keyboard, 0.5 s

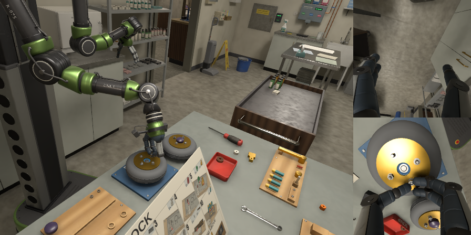R -22 570 678, 0 100 0, -51 0 86, 2, tips 0 -10 130, 12 10 131, -12 8 131. L -275 454 1492, 7 99 12, -92 1 40, 126, tips 0 75 145, 12 -74 147, -12 -74 147. Base. Camera 648, 6 50 86, 99 -12 0

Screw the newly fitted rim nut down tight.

R> e7 x2 thumb 0 2 -1 index 0 0 -1 middle 0 0 -1
